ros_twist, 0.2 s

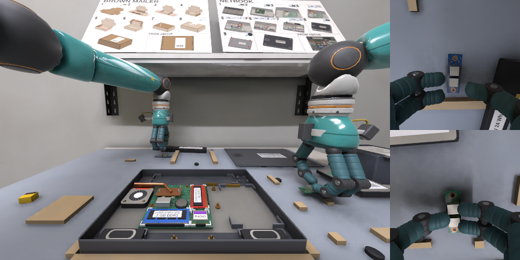R 432 -247 825, 0 0 -100, -100 2 0, 8, tips 0 -14 130, 12 11 131, -12 11 131. L 666 121 838, 0 0 -100, 100 -7 0, 22, tips 0 20 130, 12 -19 131, -12 -19 131. Base. Head 0 8. Camera 189 0 977, 99 0 -14, 0 -100 0

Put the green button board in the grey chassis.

right_twist: {linear: {x: 0.000, y: 0.004, z: 0.072}, angular: {x: 0.00, y: 0.00, z: 0.00}}
right_gripper: {position: 0.000}
right_thumb: {thumb_x: 0.000, thumb_y: 0.000, thumb_z: 0.000}
right_index: {index_x: 0.000, index_y: 0.000, index_z: 0.000}
right_middle: {middle_x: 0.000, middle_y: 0.000, middle_z: 0.000}
left_twist: {linear: {x: 0.000, y: 0.000, z: 0.000}, angular: {x: 0.00, y: 0.00, z: 0.00}}
left_gripper: {position: 0.022}
left_thumb: {thumb_x: 0.000, thumb_y: 0.000, thumb_z: 0.000}
left_index: {index_x: 0.000, index_y: 0.000, index_z: 0.000}
left_middle: {middle_x: 0.000, middle_y: 0.000, middle_z: 0.000}
cmd_vel: {linear: {x: 0.000, y: 0.000}, angular: {z: 0.00}}
head: {pan: 0.00, tilt: 0.00}
